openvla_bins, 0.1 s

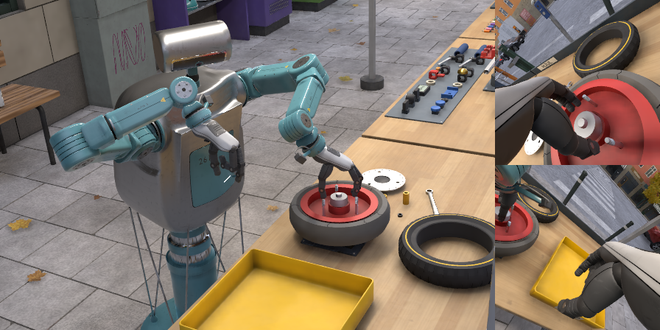R -48 21 1667, 8 89 45, 78 23 -59, 32, tips 16 15 125, 15 79 126, 6 44 74. L 242 73 1826, 8 89 44, -100 9 -1, 66, tips 15 -6 125, 21 -87 125, 4 -87 126. Base. Camera 1020, -8 -90 -44

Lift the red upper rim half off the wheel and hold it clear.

128 128 128 128 128 128 85 128 128 128 128 128 128 128 128 128 129 134 131 128 128 128 175 128 128 128 128 128 128 128 128 128 128 128 128
